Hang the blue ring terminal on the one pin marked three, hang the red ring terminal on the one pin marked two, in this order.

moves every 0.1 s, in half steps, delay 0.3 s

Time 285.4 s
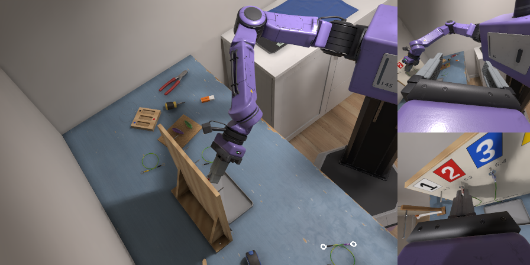C555 R471721357449560438449537578004e509681474 L610688371444507583576544548094e720668349

R500500500500500500516
hold
hold
R505498504
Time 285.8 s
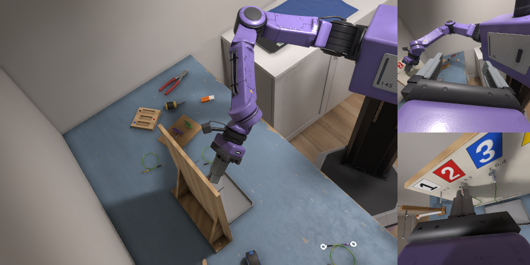C555 R471721357449560438449537578004e509681474 L610688371444507583576544548094e720668349

R511498507
R525496518
R538494528500500500515
R557490540
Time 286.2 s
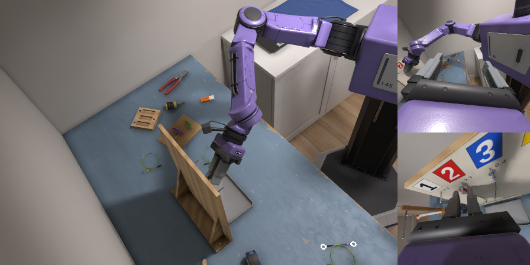C555 R471721357449560438449537578020e509681474 L610688371444507583576544548094e720668349

R573488552500500500515
R578488556
R576490552500500500504
R561492543
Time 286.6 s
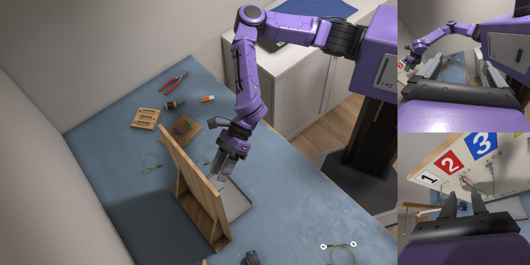C555 R476721361449560438449537578035e510683479 L610688371444507583576544548094e720668349

R545494531
R527496518
hold
hold
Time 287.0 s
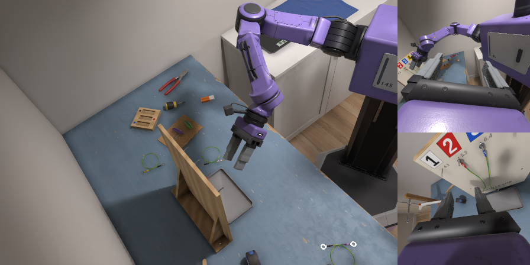C555 R488719370448559438449537578050e511687487 L610688371444507583576544548094e720668349

hold
hold
hold
hold
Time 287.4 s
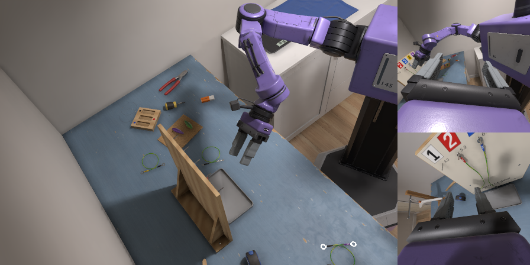C555 R491718372448559438449537578050e511689489 L610688371444507583576544548094e720668349

hold
hold
hold
hold
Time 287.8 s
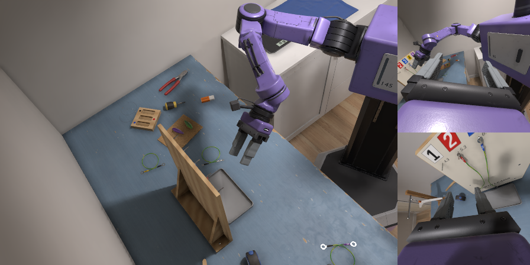C555 R491718372448560438449537578050e511689489 L610688371444507583576544548094e720668349

hold
hold
hold
hold
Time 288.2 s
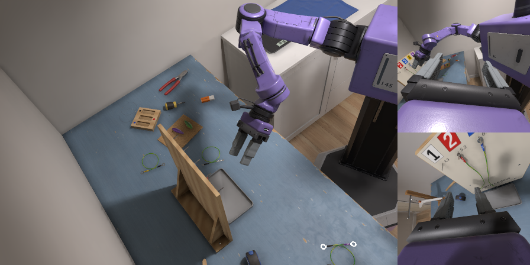C555 R491718372448560438449537578050e511689489 L610688371444507583576544548094e720668349

done
